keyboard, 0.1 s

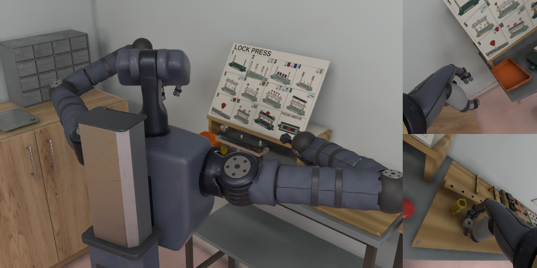R 360 734 1161, 0 100 0, 86 0 51, 19, tips 15 29 124, 24 64 125, 6 63 125, -10 43 56, -22 42 51. L -128 560 1584, 0 100 0, -70 0 -72, 50, tips 15 -14 124, 24 -79 125, 6 -79 125, -10 -40 66, -22 -39 59. Base. Camera 1561, -1 42 91, 100 1 0

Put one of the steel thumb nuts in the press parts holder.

R> f2 x15
